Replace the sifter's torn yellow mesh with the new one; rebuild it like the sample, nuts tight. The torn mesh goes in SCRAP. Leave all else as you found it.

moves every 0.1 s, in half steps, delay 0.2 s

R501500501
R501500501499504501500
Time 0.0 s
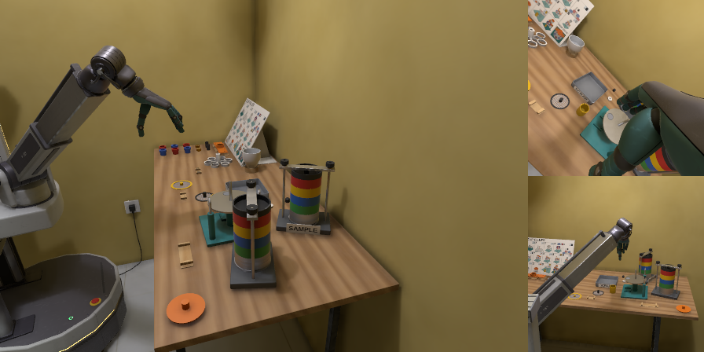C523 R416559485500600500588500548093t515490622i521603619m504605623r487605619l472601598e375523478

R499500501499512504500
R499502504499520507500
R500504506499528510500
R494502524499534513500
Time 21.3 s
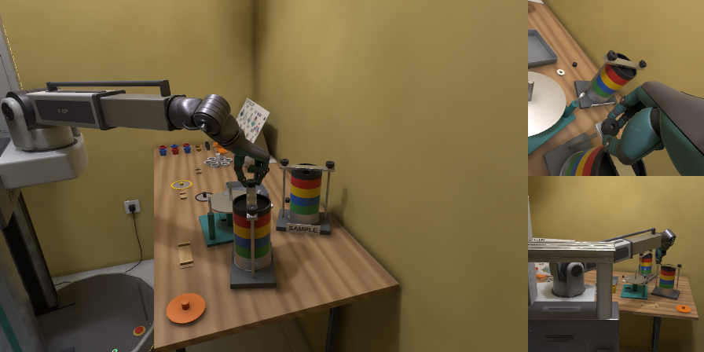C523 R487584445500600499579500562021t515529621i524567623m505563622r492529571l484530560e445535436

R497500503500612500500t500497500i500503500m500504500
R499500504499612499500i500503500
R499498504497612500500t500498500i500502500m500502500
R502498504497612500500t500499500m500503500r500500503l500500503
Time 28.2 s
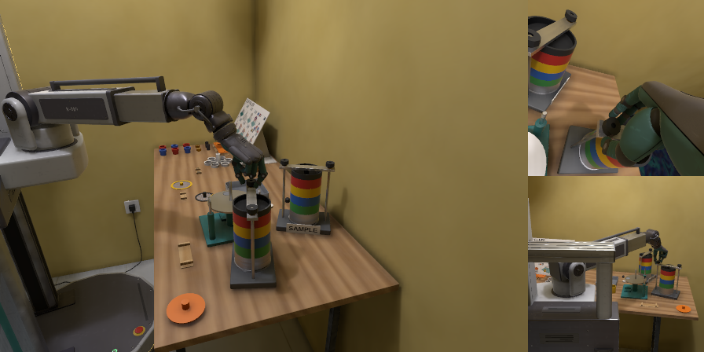C523 R485584445499600501590501457029t516526622i523571623m506569623r492529570l484530559e436536461

R504498504497614500500t499503500i501496500m500497500r499502507l499502510
R503498503497614500500t499504500i501494500m500495500
R503500503497612503500i500494500
R504500504497612503500t500504500m500495500
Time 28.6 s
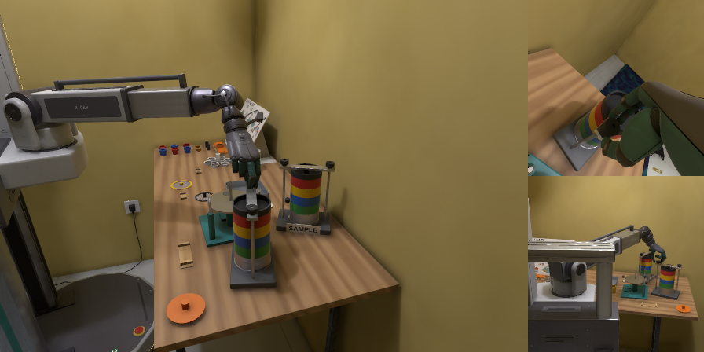C523 R485584446500600501529501404029t515525622i523570623m506570623r492531576l483531565e449535475

R503498503499570501500t500499500i499498500m500499500
R501498501500484503500t502506498i499495499m500498499r500500498l500500499
R500500500500418503500t503513496i499492498m500494497r501499496l501499497
R500498500499392501500l502499496
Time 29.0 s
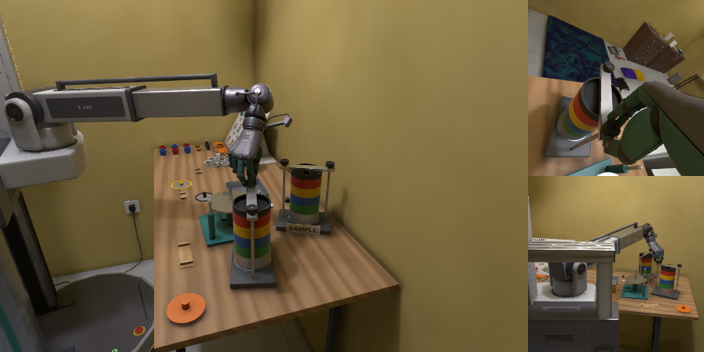C523 R486583446501600500459500409023t514528622i524566623m506565623r491531579l482532570e469535477

R500498500500388500500t501515495i499491498m500494498r500499496l502499496
R500498500500388500500t501516495i499489498m500494498r500499496l501499496
R503498500500388500500m499493498r500499496l501499496
R503498500501388499500t500515495r500499496l501499496
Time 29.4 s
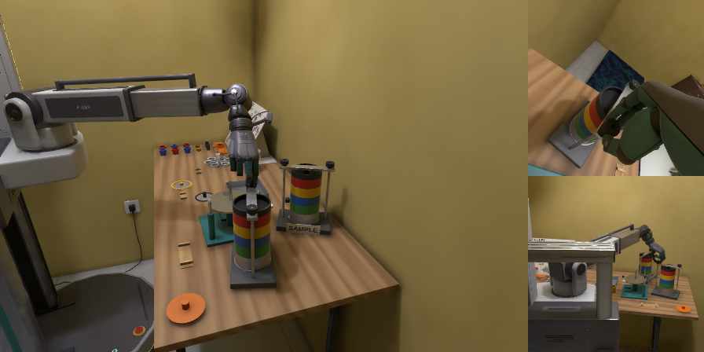C523 R485584445499600500528500404020t516530621i524566623m506564622r492531576l483531566e450535476

R503500500501388499500i498488497r500499496l501500496
R503500500501390499500m500493497r500499496
R503500500503390500500
R503500500503388500500r500499496l500500498
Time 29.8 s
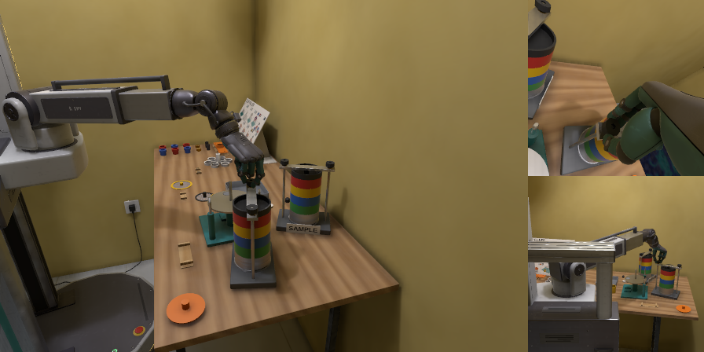C523 R486584445499600499590501456019t515530621i524566623m505564623r492529571l484530561e436535462

R503500500503386500500t501508498i499493499m500496499r500500498l500500499
R504500501503386500500t500501500i500499500m500499500r500500501l500500501
R504498501503408500500t500499500i500501500m500501500
R501500501503452500500
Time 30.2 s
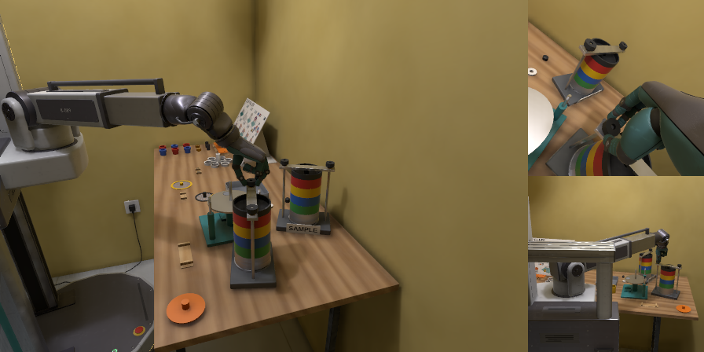C523 R486583445499600499593501536020t515530621i524566623m506564622r492528568l484530558e440535443

Rt500499500i500501500m500501500
Ri500501500m500501500
Rt500496500i500504499m500505500
Ri500504499
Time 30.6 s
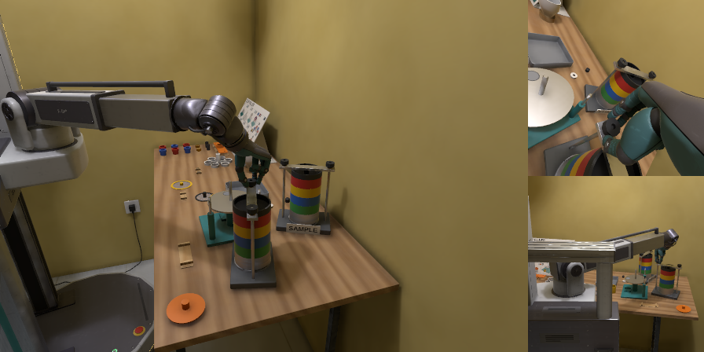C523 R486583445501600500570500571023t515529622i524568624m506566623r492529570l484530560e447535434

Rr500501501l500500501
R501500501499520501500r500501503l499500502
R501500501499564501500i499500500l499501507
R500498503500598500500t500499500r499502506l499501507
